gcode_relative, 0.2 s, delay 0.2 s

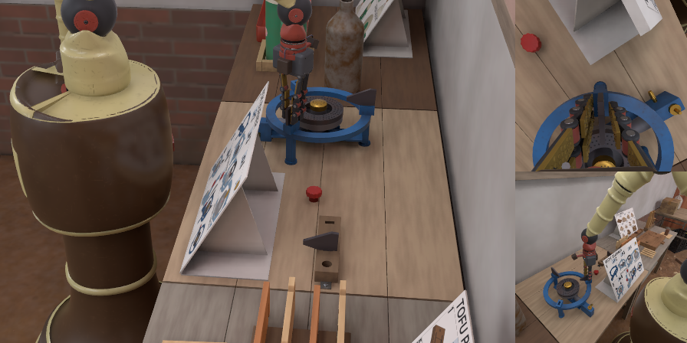R 503 -78 149, -1 1 -100, -65 76 1, 22. Base. Camera 35 -1793 1130, 18 82 -55, 97 -22 -1

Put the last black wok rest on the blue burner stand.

G91 G1 X-0.3 Y-4.2 Z27.7 A0.0 B0.0 C0.5 S27.3
